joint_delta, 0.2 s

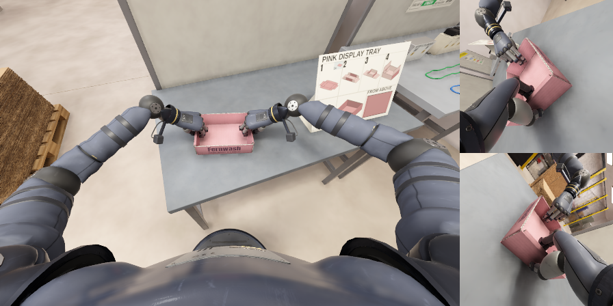R joints 62 43 -76 90 99 -45 -65, 557 -95 31, 28 14 -95, -5 99 13, 9, tips 15 35 123, 23 59 124, 6 59 123, -10 44 56, -22 42 51. L joints 48 39 -54 92 82 -61 -60, 557 123 26, 28 -5 -96, 1 100 -4, 4, tips 15 -35 124, 22 -55 123, 6 -54 123, -10 -44 55, -22 -42 51. Torso joints 655. Base. Camera 114 -2 553, 55 -1 -84, -2 -100 0

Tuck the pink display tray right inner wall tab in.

R495482483475481502515491t503522492i499492497m499495498r500499500l500500500 L496491499476512499485497t504469486i499509497m500510496r500501501l500500500 T498 B500500500
